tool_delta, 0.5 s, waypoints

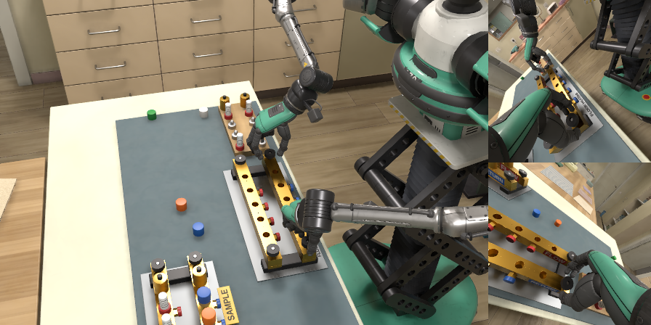R 59 868 1062, 0 100 1, -100 0 -9, 34, tips 14 21 124, 24 70 125, 7 71 126, -10 42 57, -22 41 52. L 129 869 771, 0 100 0, 10 0 -100, 34, tips 16 -22 125, 23 -71 125, 6 -71 126, -9 -40 59, -22 -40 54. Base. Camera 945, 0 65 76, 100 0 0

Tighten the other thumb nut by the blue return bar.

R500499500500500394501t500500500i500502500m500501500r500497507l501498506 L500500500500501395501t500501500i500499500m500499499r500500505l500500503 B500500500
